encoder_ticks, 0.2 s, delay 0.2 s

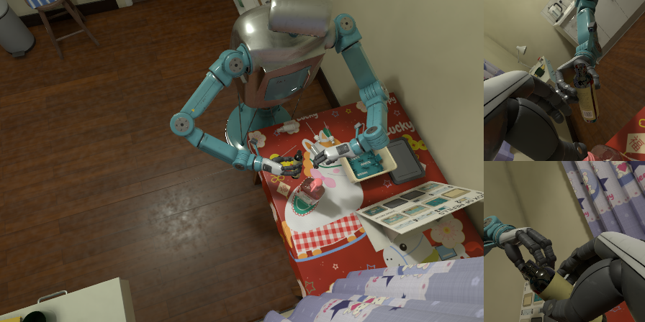R joints 54 63 -73 109 -129 -29 -111, 510 -131 927, 11 98 -15, 86 -2 50, 30, tips 16 24 125, 22 68 126, 4 69 125. L joints 81 10 -48 71 93 -78 -50, 559 -47 956, 3 -27 -96, 15 95 -26, 41, tips 15 -19 125, 21 -75 125, 5 -74 125. Torso joints 209. Base. Camera 834 -537 2061, -34 17 -93, 39 92 3
2659,2764,1222,3285,580,1720,788,30,16,24,125,22,68,126,4,69,125,2970,2159,1498,2858,3101,1159,1478,41,15,-19,125,21,-75,125,5,-74,125,209,0,0,2048

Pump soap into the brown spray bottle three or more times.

2801,2713,1153,3133,504,1827,909,15,18,45,119,21,53,122,4,63,123,2975,2099,1528,2644,3117,1190,1379,41,15,-19,125,21,-75,125,5,-74,125,209,0,0,2048
